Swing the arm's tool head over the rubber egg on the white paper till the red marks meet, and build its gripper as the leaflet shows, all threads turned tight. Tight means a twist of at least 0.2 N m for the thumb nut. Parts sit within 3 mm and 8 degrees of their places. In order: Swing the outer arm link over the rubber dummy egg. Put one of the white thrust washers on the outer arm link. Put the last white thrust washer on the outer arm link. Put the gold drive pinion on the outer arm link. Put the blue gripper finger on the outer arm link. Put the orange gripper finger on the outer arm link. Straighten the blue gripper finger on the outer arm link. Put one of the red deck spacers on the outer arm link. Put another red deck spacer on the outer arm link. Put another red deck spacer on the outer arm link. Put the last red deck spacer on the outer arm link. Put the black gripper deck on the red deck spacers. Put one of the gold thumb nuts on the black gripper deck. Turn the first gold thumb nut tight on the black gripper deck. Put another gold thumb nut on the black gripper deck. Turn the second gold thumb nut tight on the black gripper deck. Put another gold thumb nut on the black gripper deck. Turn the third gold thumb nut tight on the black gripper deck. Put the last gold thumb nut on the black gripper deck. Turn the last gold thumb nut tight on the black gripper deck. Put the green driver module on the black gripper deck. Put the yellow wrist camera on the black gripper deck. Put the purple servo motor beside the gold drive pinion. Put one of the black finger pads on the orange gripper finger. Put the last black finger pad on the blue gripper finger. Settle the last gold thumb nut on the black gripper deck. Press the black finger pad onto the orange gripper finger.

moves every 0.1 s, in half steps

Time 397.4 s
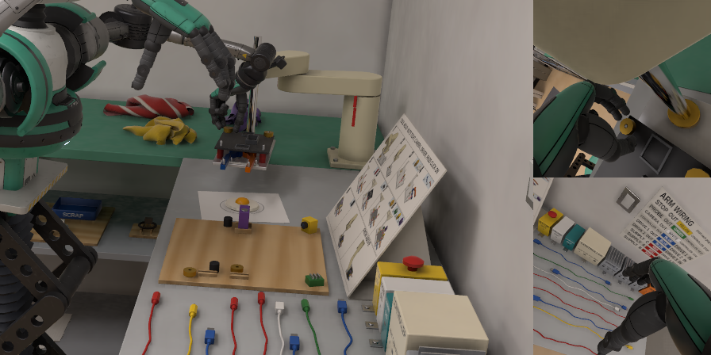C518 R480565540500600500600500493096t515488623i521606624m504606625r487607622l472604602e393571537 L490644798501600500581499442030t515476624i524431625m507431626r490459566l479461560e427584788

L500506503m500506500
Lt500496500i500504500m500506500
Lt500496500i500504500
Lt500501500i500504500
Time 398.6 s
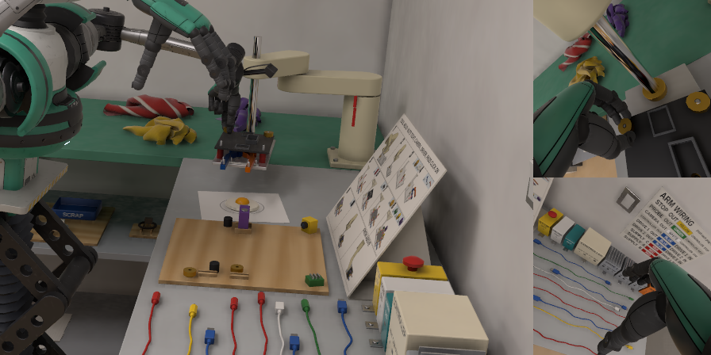C518 R480565540500600500600500493096t515488623i521606624m504606625r487607622l472604602e393571537 L490645798501600500504500400016t516470624i524438625m506439625r490460560l479460554e410588792

L500498500500590500500t499485495i499506498m500507497l500500498
L500498500500590500500t499486496i499505498m500506497r500499497l500499498e412538495
L500498500500590500500t498488497i499504499m500506498
L500498500500590497500m500505498l500499499
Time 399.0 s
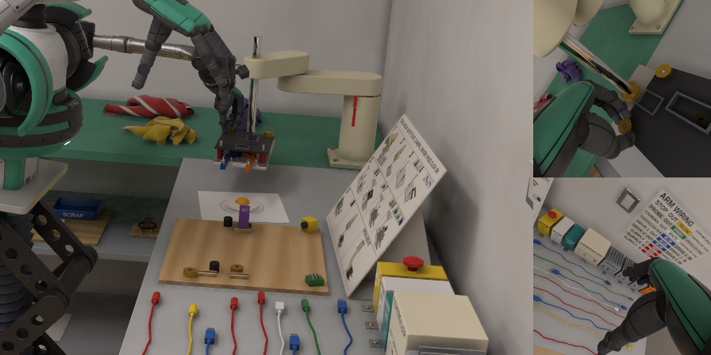C518 R480564540500600500600500493096t515488623i521606624m504606625r487607622l472604602e393571537 L490645798500600500442500419017t516470624i523437625m506438625r490459557l479459552e392595792

L499498502500590497500r499499499l500499499
L500498503500580497500t499489497e452512488
L500498503501566498500t499493498i500503499m500504498r500499499
L502498501498542499500t500497499i500501499m500501499r501500500
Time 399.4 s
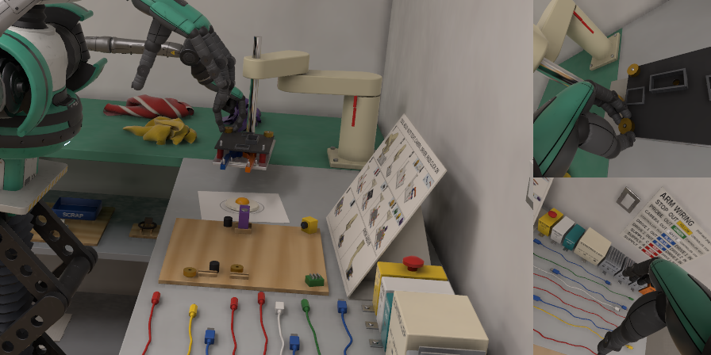C518 R480565540500600500600500493096t515488623i521606624m504606625r487607622l472604602e393572537 L490645798501600501408501460018t516470624i524437625m506438625r490458556l478459551e382597789

L502498501498518499500t500501500i500499500m500499500l500501501
L502496501t500501500i500498500m500498500
L500496500500492500500t500501500i500498500m500498500e503506500
L500498500499466502500t500501500i500497500m500497500e509504502
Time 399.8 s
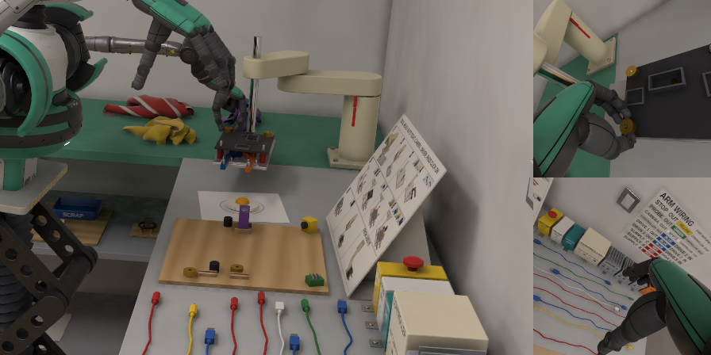C518 R480565540500600500600500493096t515488623i521606624m504606625r487607622l472604602e393572537 L490644798501600500409501459022t516472624i524435625m506436625r491458557l478459552e381597789

L500500500497436500500t500505500i500494500m500493500r500501502l501500501
L501498498498414499500t499505500i500495500r500503503l501502502e543488511
L501502498500400500500r499501506l501501505
L503498500500394500500t499501500
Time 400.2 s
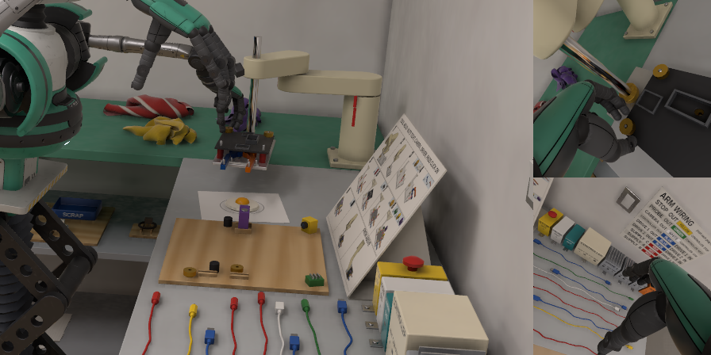C518 R480565540500600500600500493096t515488623i521606624m504606625r487607622l472604602e393572537 L490644798502600499451500413032t515477624i524430625m506430625r490460561l479461555e390596791

L502500501500392500500i500500501r500500503l500500503
L500500500500392503500r500500502l500500502
L500500500500392503500r500500502l500500502
L500500500499392502500r500500502
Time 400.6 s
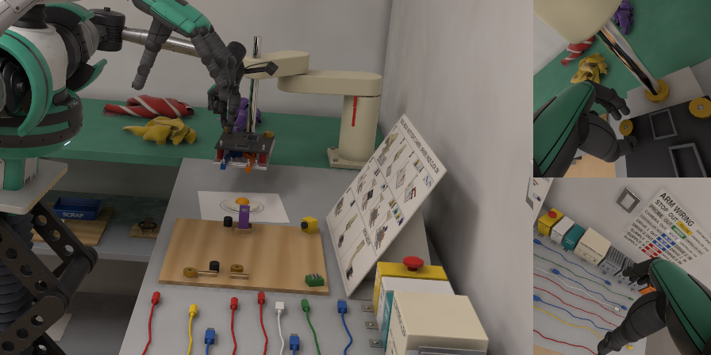C518 R480565540500600500600500493096t515488623i521606624m504606625r487607622l472604602e393572537 L490644799502600500527499404032t515477624i524430626m506429625r490460564l479461558e410588792

L500500500499394502500t500497500i500504500m500503500r500500502l500500502
L500500500500404503500t500495500i500506500m500505500e577476481
L500500500499420502500t500495500i500507500
L500500500499452502500t500495500m500505500
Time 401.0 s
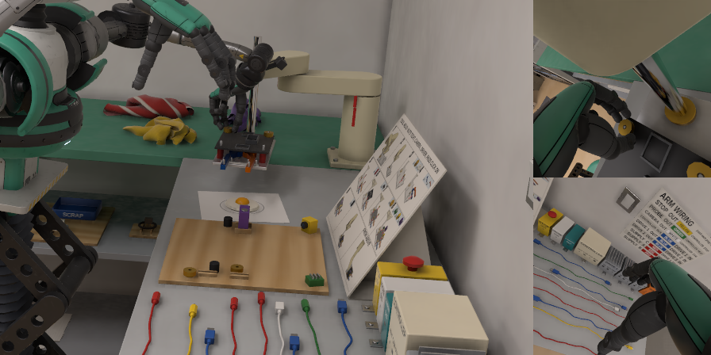C518 R480565540500600500600500493096t515488623i521606624m504606625r487607622l472604602e393571537 L490644799502600500579499439022t515472624i524436626m506434625r490460566l478461560e426584788

Lt500499500m501500500
L498502499t500493499i499505499m500503499r500500499l501500499
L500500500500504500500t501486496i499507498m500506498r500500497l501500497
L500500500500526500500t501484495i499508497m500507497
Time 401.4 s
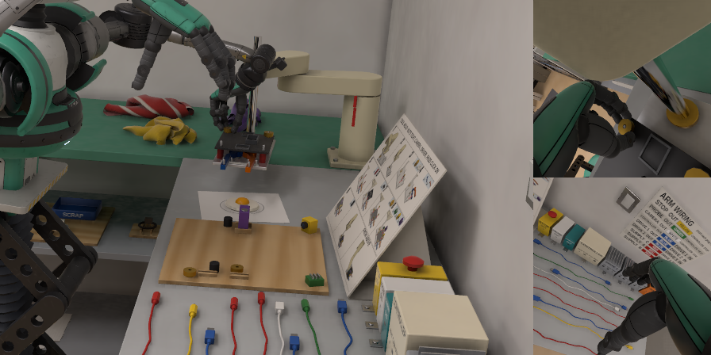C518 R480565540500600500600500493096t515488623i521606624m504606625r487607622l472604602e393571537 L490645798501600500579499439017t515470624i523439625m506436625r490460564l479461558e427584788

L500500500500552500500i499508498m500507498r500500497l501500497
L497500500500574500500t500490497i499506498m500505498r500500497l501500497
L497500500500586500500
L497500500500590500500r500500497l500500498
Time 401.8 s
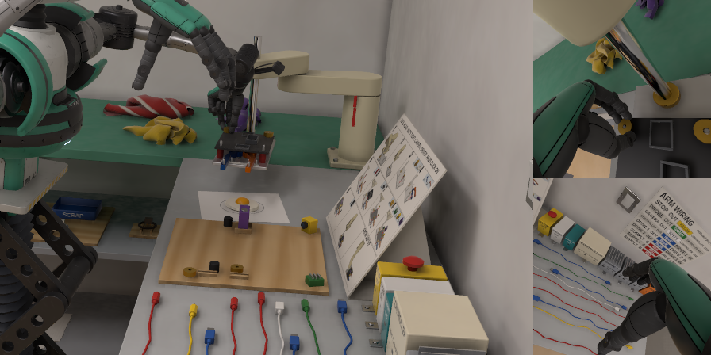C518 R480565540500600500600500493096t515488623i521606624m504606625r487607622l472604602e393571537 L490645798501600500536499407016t516470624i523440625m506437624r490460561l480461555e418586791

L498498499501590498500m500504499r500500497l500500498
L498498499501590498500e415530506
L498498499501590498500r500499498l500499498
L497498500500590500500e412538495
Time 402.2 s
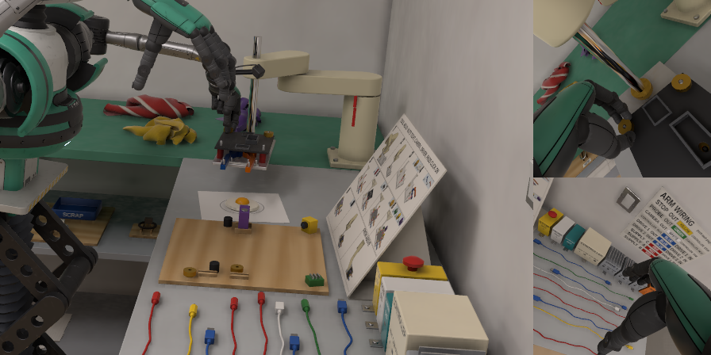C518 R480565540500600500600500493096t515488623i521606624m504606625r487607622l472604602e393572537 L490645798501600500471500404017t516470624i524439625m506437625r491460558l479460553e400592793

L499498502500590500500t498491498i499505499
L499500502501590498500r499499499l500499499
L497500500501588498500m500503499e435518487
L499498502501580498500t498492498i500504499r499499499
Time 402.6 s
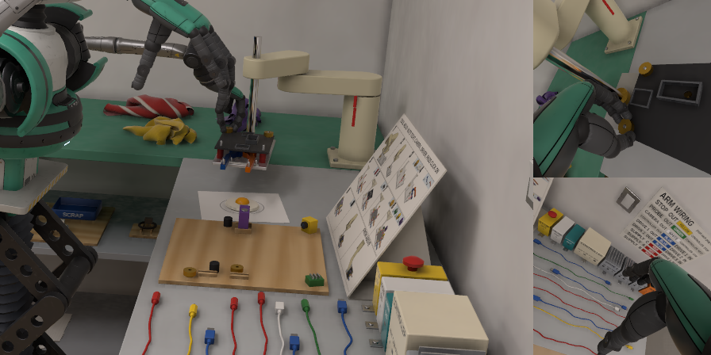C518 R480565540500600500600500493096t515488623i521606624m504606625r487607622l472604602e393571537 L490645798500600501419501441017t516470624i523439626m507437625r490459557l478459552e385597790

L500498503498568499500t499495499i500503499m500502499
L500500503498542499500t500498500i500501500m500501500
L500498503498518499500t500501500i499499500m500499500r500501500
L499498502498502499500i499498500e494508498
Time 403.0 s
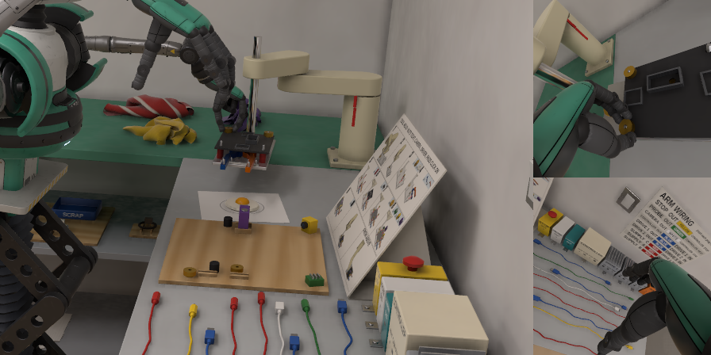C518 R480565540500600500600500493096t515488623i521606624m504606625r487607622l472604602e393572537 L490644798501600500407501464019t517472625i524438626m507436625r490459557l478459551e382597789

L499496502500492500500t499501500i500498500m500498500
L500498500500466500500t500502500i500498500m500497500
L500500500498438499500t500506500i500493500m500494500r500500502l500501501e523492507
L500500500498414499500t499506500i500492500r500499504
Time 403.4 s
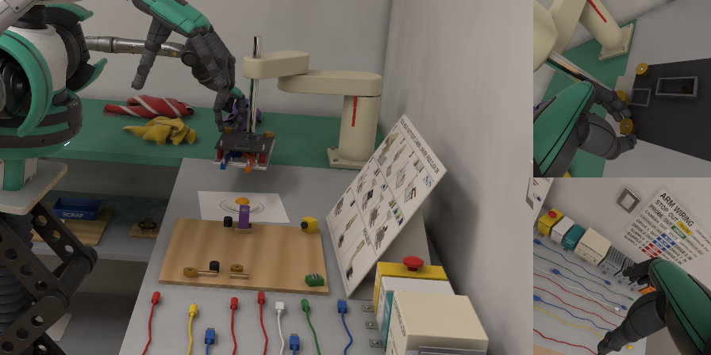C518 R480565540500600500600500493096t515488623i521606624m504606625r487607622l472604602e393572537 L490644798501600500423501437028t516475625i523433626m507432625r490460557l478460552e383597790

L501498498499400502500t499503500r500500505l500501505e569482515
L503498500500394500500i500498500
L502500501500392500500
L500502500499392502500r500500502
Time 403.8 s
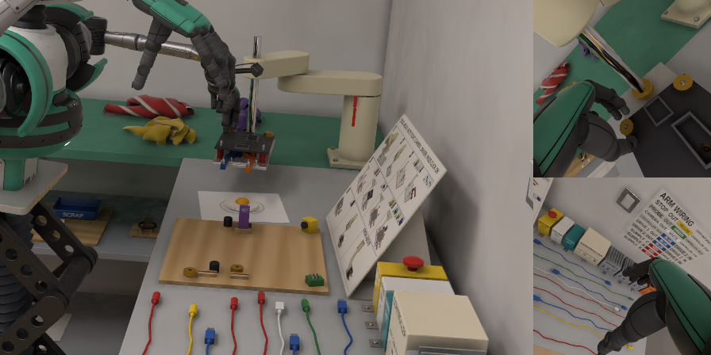C518 R480565540500600500600500493096t515488623i521606624m504606625r487607622l472604602e393572537 L490644799502600500489500401033t515477625i523429626m507430625r490460562l478460556e399592793

L500500500500392503500r500500502l500500502
L500500500500392503500r500500502
L501498498499394502500r500500502e595472481
L501498498499404502500r500500502l501500501
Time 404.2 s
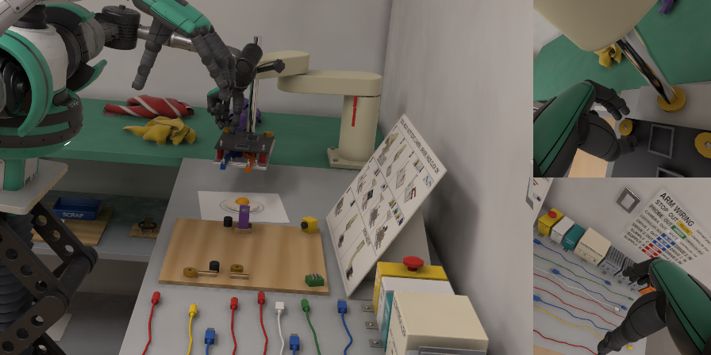C518 R480565540500600500600500493096t515488623i521606624m504606625r487607622l472604602e393572537 L490644798502600501561499421033t515477625i523429626m507429625r490460564l478460558e419586790

L500498500499422502500r500500502
L498500499499454502500l501500501
Ll500501501
L500500500499498502500
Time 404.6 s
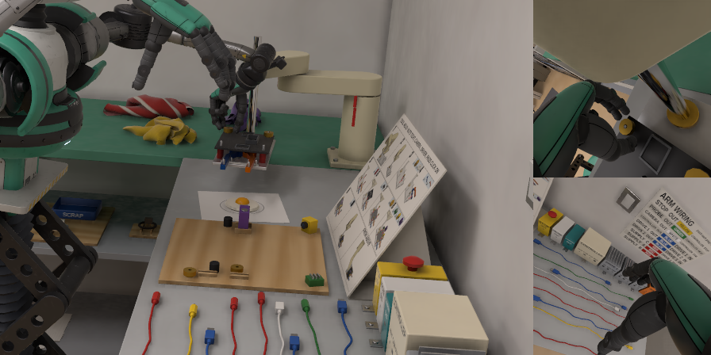C518 R480565540500600500600500493096t515488623i521606624m504606625r487607622l472604602e393572537 L490644798501600500581499441032t515477625i523429626m507429625r490460566l479461559e427584788

hold
hold
L500500500t500496500i500505500m500503500
L500502500t500494500i500507500m500505500
Lt500494500i500507500m500505500
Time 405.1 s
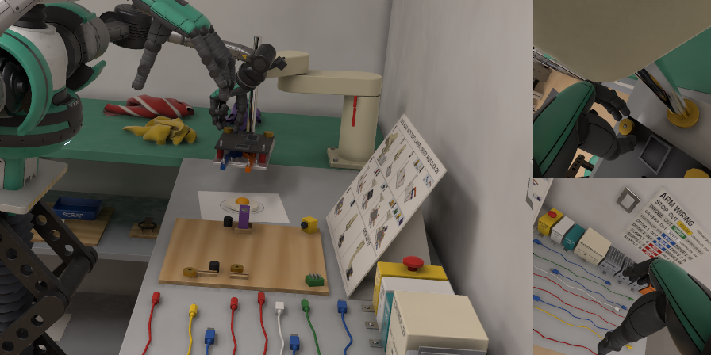C518 R480565540500600500600500493096t515488623i521606624m504606625r487607622l472604602e393571537 L490644798501600500581499441026t516474625i523433626m507432625r490460566l478461560e427584788

Lt499495500m500505500
Lt500496499i500503499m500501500
L499500502500504500500t500491497i500505498m499503498r500500498l501499498
L499500502500526500500t500494498i500503499m500501499r500500497
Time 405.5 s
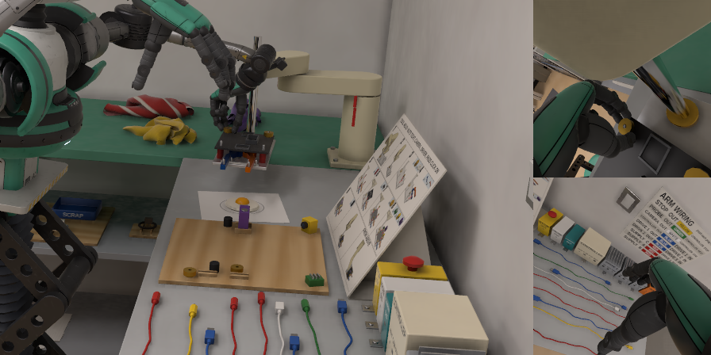C518 R480565540500600500600500493096t515488623i521606624m504606625r487607622l472604602e393571537 L490645798501600500580499440019t515471625i524437625m506436625r490460566l478461559e427584788

L499498502500552500500t500494498m500501499l501499497
L497498500500572500500t500490497i499504499m500502499r500500497
L497498500500584500500t501485496i499506498m500504499r500500497l500500498
L497498500501590498500t500483495i499507498m500505498l500500498
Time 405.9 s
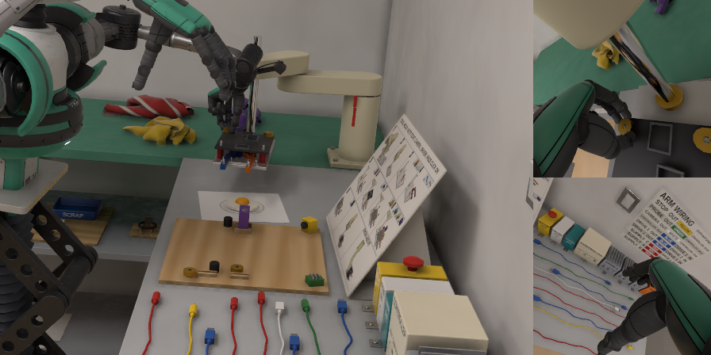C518 R480565540500600500600500493096t515488623i521606624m504606625r487607622l472604602e393571537 L490645798501600500544499410018t516470624i524438625m506437624r490460562l479460556e418586791

L498498499501590498500r500500497l500500498e416526512
L497498500501590498500t499483495i499508498m500506498l500499498
L499498502500590500500t499485495r500499497l500499498e412534501
L499498502500590500500t499486496i498507498l500499498
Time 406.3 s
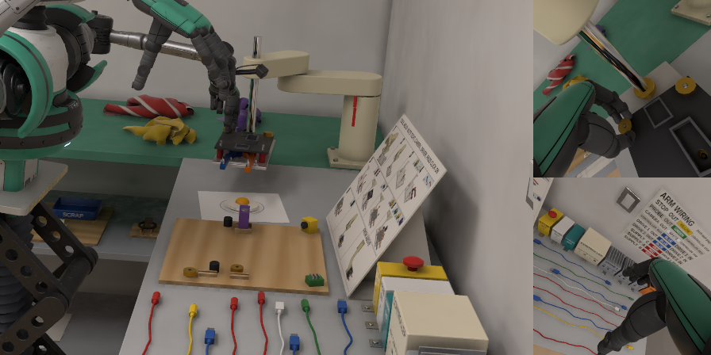C518 R480565540500600500600500494096t515488623i521606624m504606625r487607622l472604602e393571537 L490645798500600500480500402016t517469624i524439625m506437624r490460559l478459554e401592793

L500498500501590498500t499487496m500505498r500499498l500499498
L499498502501592498500t498489497i499505499m500504499r500499498l500499498e424524487
L499498502501590498500t498490497i499504499
L499498502500580497500m500503499r500499499e451518487
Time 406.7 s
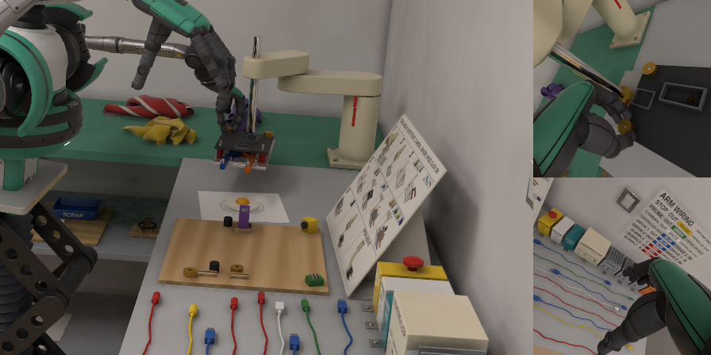C518 R480565540500600500600500493096t515488623i521606624m504606625r487607622l472604602e393571537 L490645798500600500424500435017t516470624i524439626m506436625r490458557l478458551e385597790

L500498503500566497500t499493498i499503499m500502499
L500498503498542499500t500498500i500501500m500501500
L500498503500518500500t500501500i500499500m500499500r500501500
L502496501t500501500i500499500m500498500
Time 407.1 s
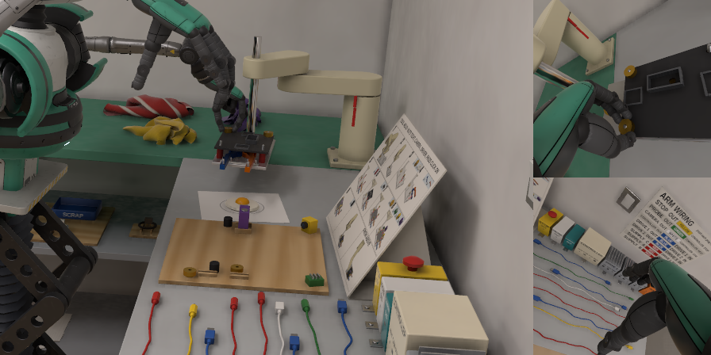C518 R480565540500600500600500493096t515488623i521606624m504606625r487607622l472604602e393572537 L490644798501600500407501463019t517471625i524438626m506436625r490458556l478458551e381598789

L502496501498492499500t500501500i500498500m500498500
L500496500498466499500t500502500i500497500m500497500e507506501
L500498500500436500500t500505500i500493500m500494500r500500502l500501501
L501498498500414500500t499505499m500496500
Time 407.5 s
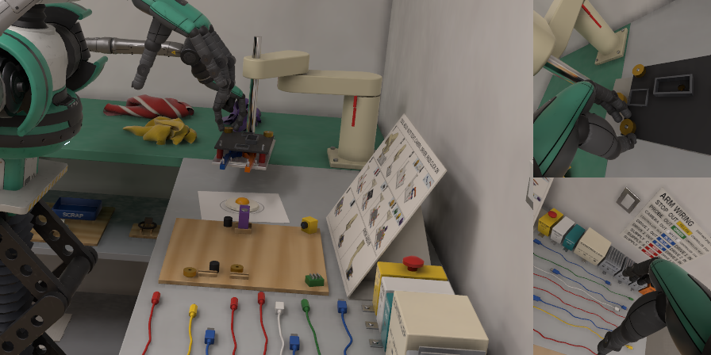C518 R480564540500600500600500493096t515488623i521606624m504606625r487607622l472604602e393571537 L490644799501600500418501442025t516474625i524434626m506432625r490459557l478458551e383598790

L501502498499400502500t499503500i500495500r500501506l501502505e569482515
L503500500500392500500r500501504l501501503
L502498501500392500500m500499500l501502504
L500500500500392500500r500500502l500501504
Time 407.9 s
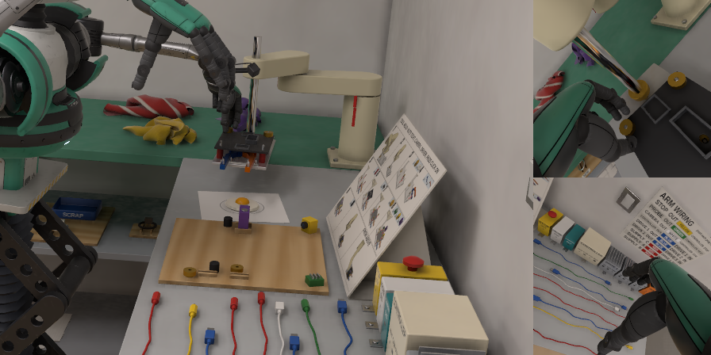C518 R480565540500600500600500493096t515488623i521606624m504606625r487607622l472604602e393571537 L490644798502600500479500402032t516477625i524429626m506430625r491460562l479460555e400592793

L500500500499392502500
L500500500500392503500r500500502
L500500500500394503500t500496500i500504500m500502501r499500503l500500502
L500500500499404502500t500494500i500507500m500504501
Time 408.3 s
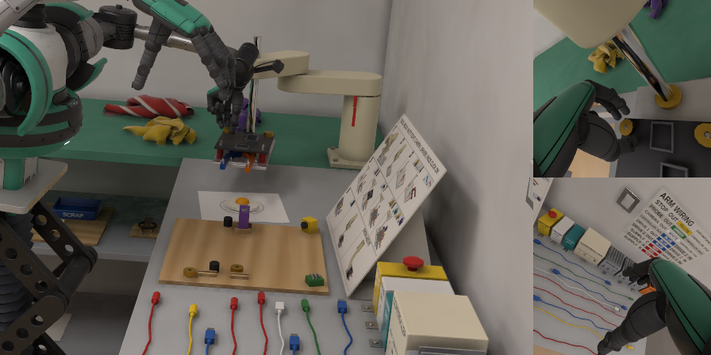C518 R480565540500600500600500493096t515488623i521606624m504606625r487607622l472604602e393571537 L490644799502600500554499416032t516476625i524430626m506429625r490460564l478461559e420586790

L500500500499420502500m500505500r500500502
L498502499499454502500t499495500i500505500m500506500
L498502499499484502500t500497499i500503499m500502499
Lt500489497i499506498m500505498r500499498l501499498
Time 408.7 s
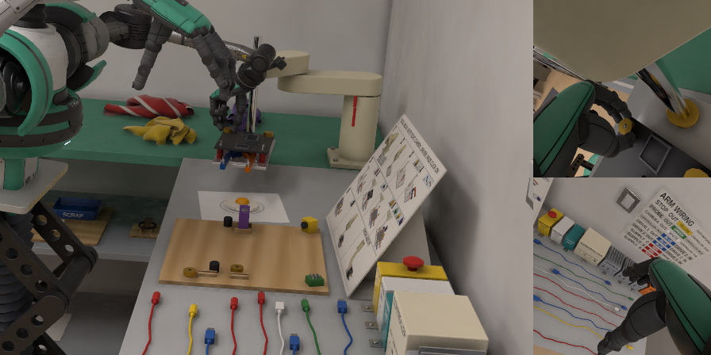C518 R480565540500600500600500493096t515488623i521606624m504606625r487607622l472604602e393571537 L490644798501600500581499442020t515471625i524437626m506435626r490460566l478461560e427584788

L500500500500504500500t501485495i499508497m500506497r500500497
L500500500500526500500t501487496i499506498l501499497
L500498500500552500500t501486496i499507498m500506498r500500497l501500497
L497498500500574500500r500500497
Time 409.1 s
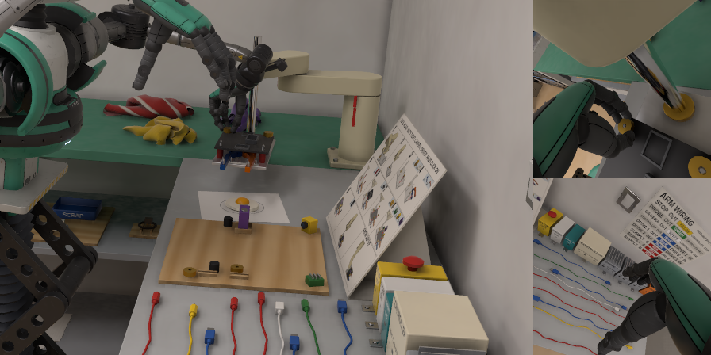C518 R481565540500600500600500493096t515488623i521606624m504606625r487607622l472604602e393571537 L490645798501600500569499428016t516469624i524438625m506436624r490460563l479460557e424585789

L497498500500584500500t501485496i499508498m500507498r500500497l500500498
L500498500501588498500i499507498m500506498r500500497l500500498
L500500500501590498500t500486496i499506498m500505498l500500498e419526512
L500498500501592498500t499488496i499505498m500504498r500499497l500499498
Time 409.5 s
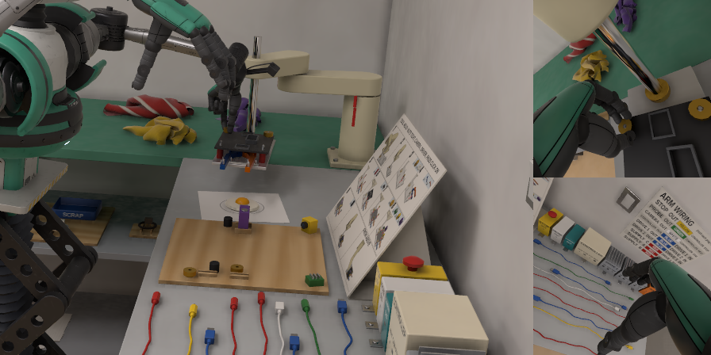C518 R480565540500600500600500493096t515488623i521606624m504606625r487607622l472604602e393571537 L490645798501600500513500401016t516469624i524439625m506437625r491460559l479460554e409589792

L500498500500590500500t499490497i499504499m500503499l500499498e412534501
L499498502500590500500t499492498i499504499l500499498
L500498500501590498500i499503499m500503499r499499499l500499498
L499500502501590498500t499492498r499499499e424526487
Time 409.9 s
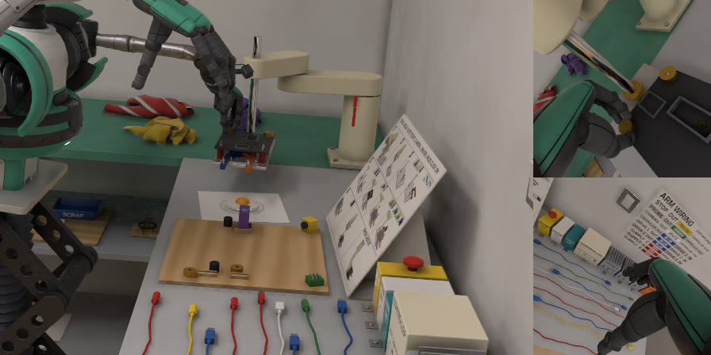C518 R480565540500600500600500493096t515488623i521606624m504606625r487607622l472604602e393571537 L490645798500600500449500414017t516470624i524439625m506437625r490459557l478459552e392595792

L499500502501588498500t499492498m500502499
L500498503500580497500t499493498r500499499e451520487
L500498503498566499500t499494498i500503499
L502498501498540499500t499498500i500501500m500501500
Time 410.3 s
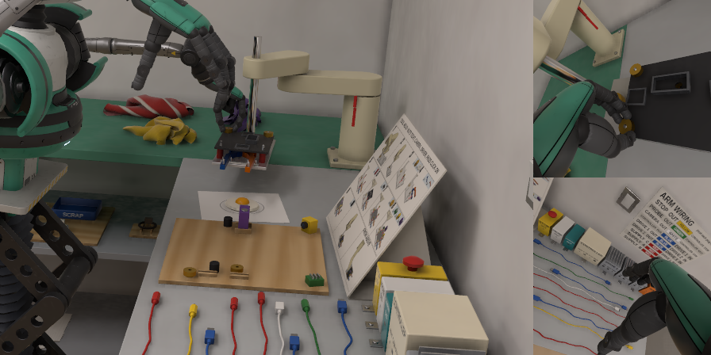C518 R480565540500600500600500493096t515488623i521606624m504606625r487607622l472604602e393572537 L490644798501600500410501456017t517470624i524438625m506437625r490458556l478458551e382598789

L502498501498518499500t499500500i500499500m500499500r500501500
L500498503498504499500t499501500i500498500m500498500
L500496503500492500500t499501500i500497500m500497500
L499498502500464500500t499502499i500497500m500497500
